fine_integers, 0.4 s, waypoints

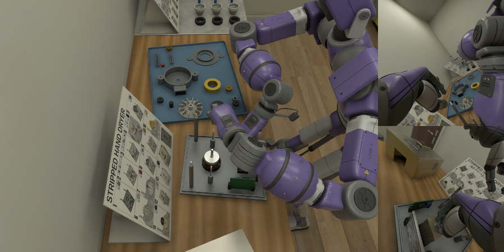R 382 212 114, 0 0 -100, 83 56 0, 5, tips 15 36 124, 24 56 125, 6 56 125, -10 40 66. L 482 202 252, 20 -54 -82, -28 77 -57, 12, tips 15 -33 125, 23 -60 126, 6 -61 125, -10 -40 66. Base. Camera 565 851 1027, 1 -63 -78, -100 1 -1
38239,21156,11405,14668,27725,-29,504,1529,3615,12400,2362,5615,12527,635,5624,12527,-994,4010,6611,48178,20182,25238,-4985,28571,-8979,1231,1471,-3311,12460,2347,-6029,12566,635,-6055,12505,-1006,-4019,6647,0,0,0

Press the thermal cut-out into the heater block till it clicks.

38230,21157,11393,14668,27727,-31,0,1542,4398,12205,2238,5141,12402,636,5123,12310,-994,4010,6311,48205,20181,25239,-4985,28571,-8979,1249,1508,-3256,12443,2344,-5956,12514,637,-6062,12518,-958,-4024,6632,-4,7,1
